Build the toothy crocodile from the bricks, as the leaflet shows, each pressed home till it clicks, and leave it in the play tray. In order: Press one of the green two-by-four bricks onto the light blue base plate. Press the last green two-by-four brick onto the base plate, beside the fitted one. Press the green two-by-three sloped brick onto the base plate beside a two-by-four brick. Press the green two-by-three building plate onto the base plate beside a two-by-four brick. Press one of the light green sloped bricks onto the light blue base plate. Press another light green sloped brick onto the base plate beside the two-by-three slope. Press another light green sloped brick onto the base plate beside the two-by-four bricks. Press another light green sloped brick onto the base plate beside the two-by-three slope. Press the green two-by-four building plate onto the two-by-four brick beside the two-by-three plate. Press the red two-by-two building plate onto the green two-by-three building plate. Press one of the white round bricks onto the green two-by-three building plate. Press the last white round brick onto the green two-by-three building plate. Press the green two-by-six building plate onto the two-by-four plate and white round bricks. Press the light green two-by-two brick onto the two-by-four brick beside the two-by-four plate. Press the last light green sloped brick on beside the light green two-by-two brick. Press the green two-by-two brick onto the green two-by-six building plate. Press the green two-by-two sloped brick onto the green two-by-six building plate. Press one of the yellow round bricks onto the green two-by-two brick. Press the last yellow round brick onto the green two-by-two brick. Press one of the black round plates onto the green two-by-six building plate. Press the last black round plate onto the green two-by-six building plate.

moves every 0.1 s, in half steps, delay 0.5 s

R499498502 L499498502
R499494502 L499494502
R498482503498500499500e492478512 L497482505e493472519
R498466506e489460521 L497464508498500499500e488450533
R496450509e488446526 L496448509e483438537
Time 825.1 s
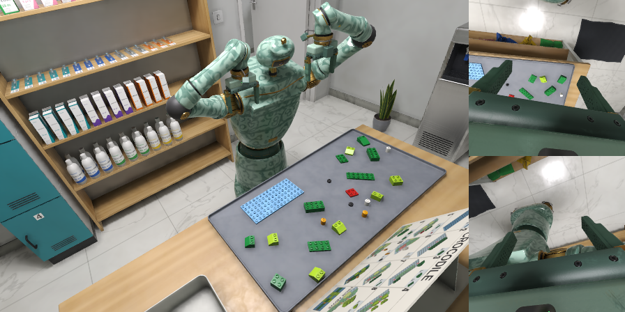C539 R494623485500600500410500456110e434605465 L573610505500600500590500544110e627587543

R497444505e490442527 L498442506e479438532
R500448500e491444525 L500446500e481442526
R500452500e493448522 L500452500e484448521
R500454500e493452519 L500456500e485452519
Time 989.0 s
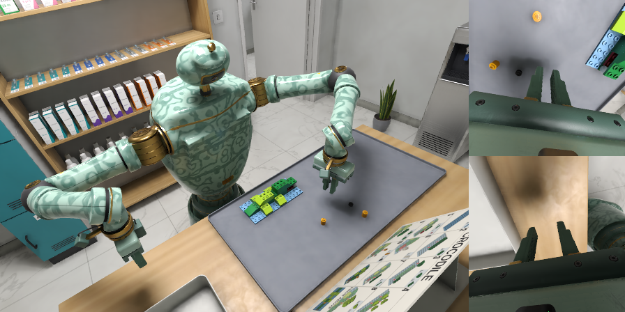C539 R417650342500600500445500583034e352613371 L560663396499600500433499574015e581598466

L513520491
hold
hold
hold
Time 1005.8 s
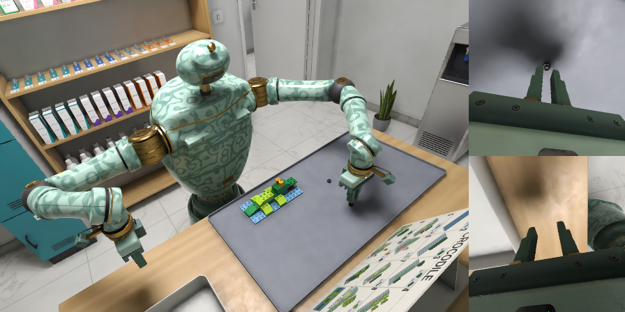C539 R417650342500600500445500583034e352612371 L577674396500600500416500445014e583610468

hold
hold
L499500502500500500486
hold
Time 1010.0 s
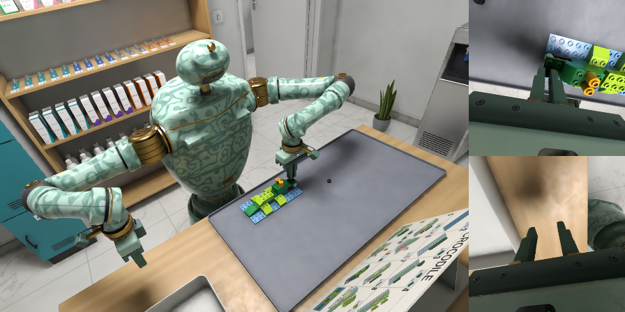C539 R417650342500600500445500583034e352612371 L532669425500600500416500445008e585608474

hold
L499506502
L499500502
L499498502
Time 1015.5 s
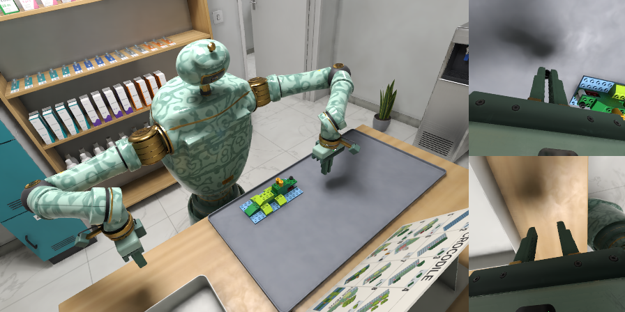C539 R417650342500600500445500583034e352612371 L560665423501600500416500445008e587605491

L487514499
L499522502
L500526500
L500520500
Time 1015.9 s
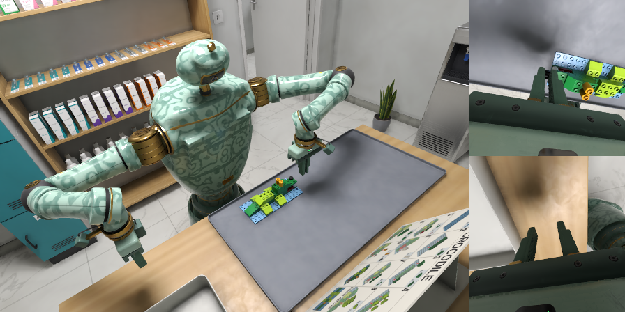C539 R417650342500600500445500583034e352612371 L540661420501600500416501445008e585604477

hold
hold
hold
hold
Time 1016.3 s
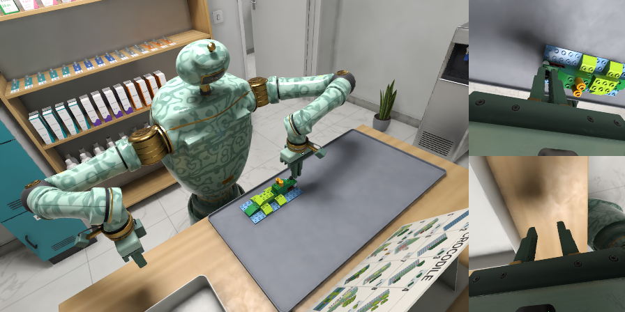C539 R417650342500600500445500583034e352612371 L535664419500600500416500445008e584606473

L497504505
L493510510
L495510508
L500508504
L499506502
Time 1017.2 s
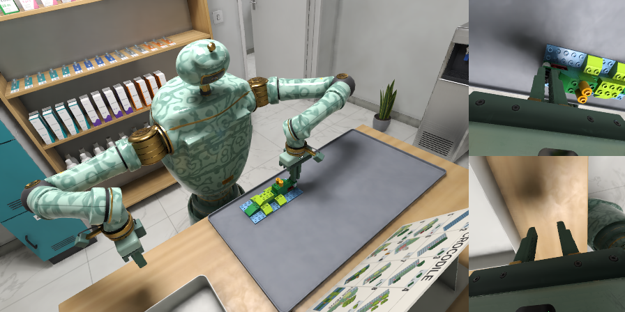C539 R417650342500600500445500583034e352612371 L534668421500600500416500445008e585608473

L500514500
hold
hold
L500506500
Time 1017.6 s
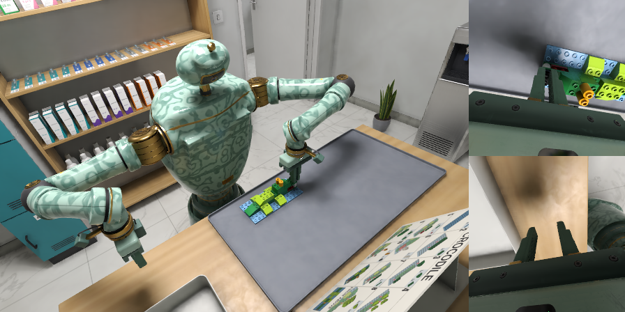C539 R417650342500600500445500583034e352612371 L534670421500600500416500445008e585609473

L499498502
hold
hold
L500496500
hold
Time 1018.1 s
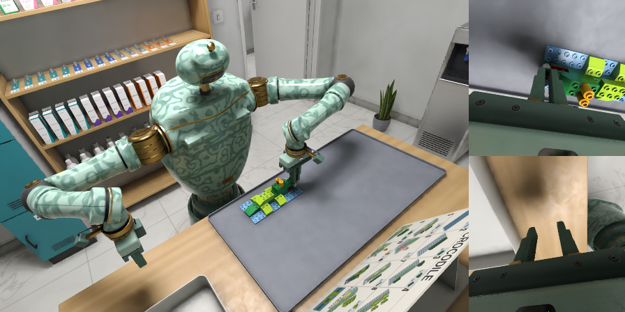C539 R417650342500600500445500583034e352612371 L534670421500600500416500445008e585609473

L500498500
L499500502498500499511
hold
L500498500500500500500
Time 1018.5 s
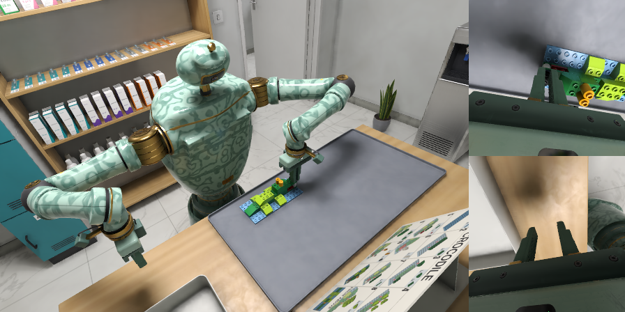C539 R417650342500600500445500583034e352612371 L534670421500600500416500445008e585609473

hold
L500498500
L499482502
L499460502
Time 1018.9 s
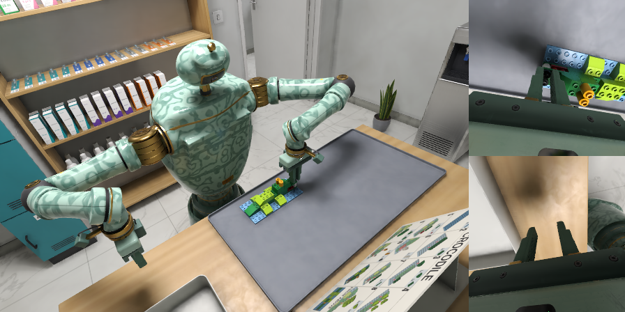C539 R417650342500600500445500583034e352612371 L534670421500600499416500445019e585609473

L500440493
L500428481
L499428457
L498436432
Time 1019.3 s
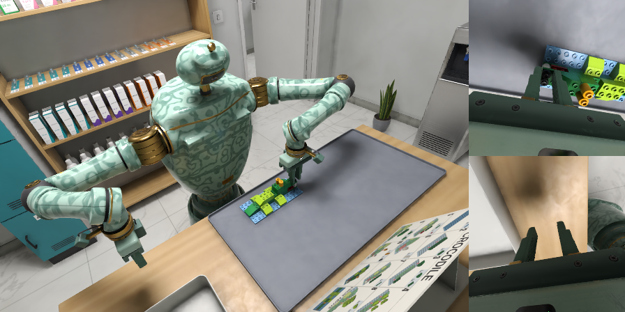C539 R417650342500600500445500583034e352612371 L534669421500600500416500445019e585609473

L499454416
L499470413500500500540
L499486428500500500540
L500496448500500500540
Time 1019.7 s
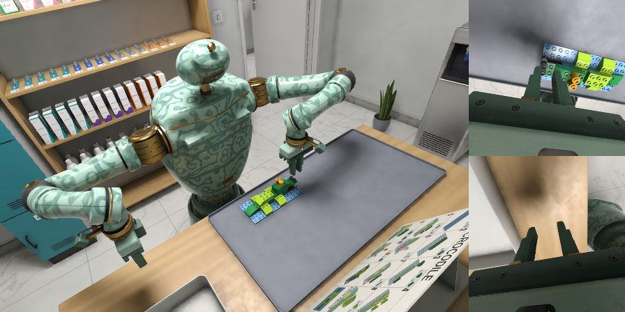C539 R417650342500600500445500583034e352612371 L534656418500600499416500445019e584603472

L501500472498500499523
hold
L500500500
hold
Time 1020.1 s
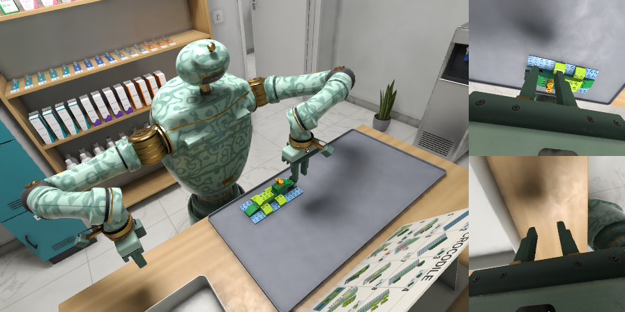C539 R417650342500600500445500583034e352612371 L534648401500600500416500445043e578596461

hold
hold
hold
L499500502
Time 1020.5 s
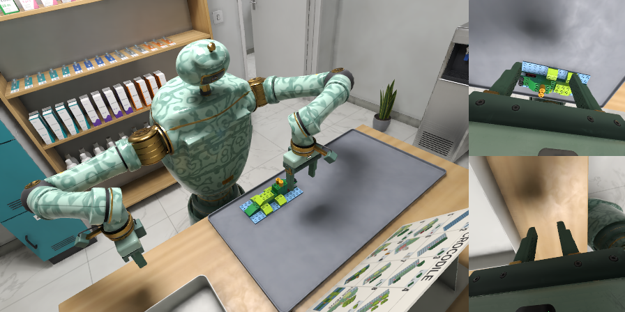C539 R417650342500600500445500583034e352612371 L534647396500600500416500445081e575595455

hold
L500500500
hold
hold
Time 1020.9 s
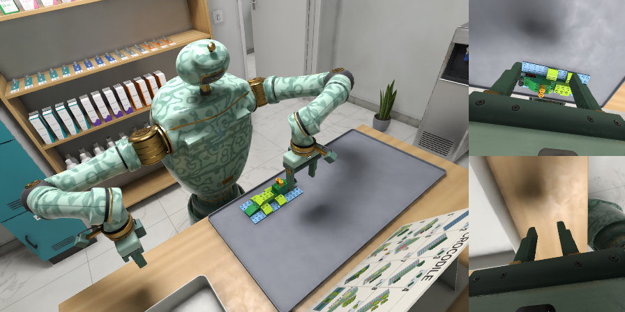C539 R417650342500600500445500583034e352612371 L534647395500600500416500445081e575595456

hold
hold
hold
hold
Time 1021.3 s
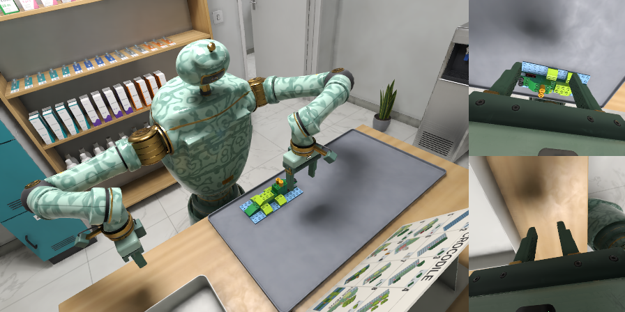C539 R417650342500600500445500583034e352612371 L534648396500600500416500445081e576595456

done
